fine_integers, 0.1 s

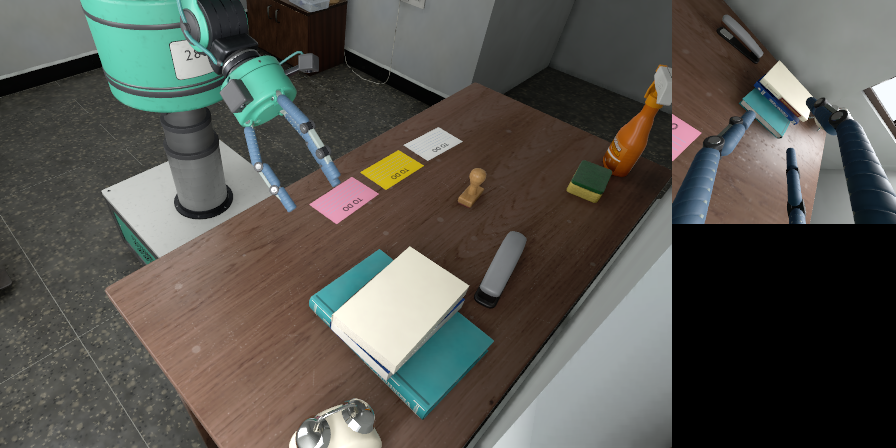R 722 -147 169, 84 -2 -55, 55 -1 84, 89. Camera 1091 -500 606, -48 51 -71, 70 71 5
72166,-14670,16937,16394,15966,8596,8943

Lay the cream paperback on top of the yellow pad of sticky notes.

71033,-14653,17704,16400,15971,8598,12800
